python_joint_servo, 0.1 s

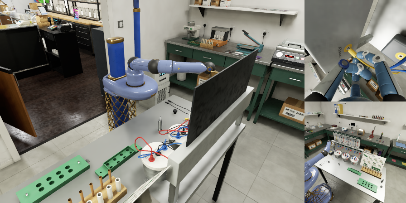R joints -154 -74 -96 63 -81 47 -131, 804 137 208, 62 33 -71, -78 28 -55, 18, tips 0 28 103, 9 7 145, -9 7 145. Torso joints 580. Base. Camera 1104 -984 794, -56 65 -51, 75 66 2
arm.servo_j([-2.684, -1.297, -1.682, 1.107, -1.415, 0.824, -2.278])
arm.gripper.move(0.018)
arm.move_thumb(0.000, 0.028, 0.103)
arm.move_index(0.009, 0.007, 0.145)
arm.move_middle(-0.009, 0.007, 0.145)
torso.move(0.580)
base.move(0.000, 0.000, 0.000)

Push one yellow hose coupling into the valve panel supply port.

arm.servo_j([-2.687, -1.299, -1.682, 1.101, -1.416, 0.823, -2.280])
arm.gripper.move(0.003)
arm.move_thumb(0.000, 0.028, 0.102)
arm.move_index(0.000, 0.005, 0.140)
arm.move_middle(0.000, 0.005, 0.141)
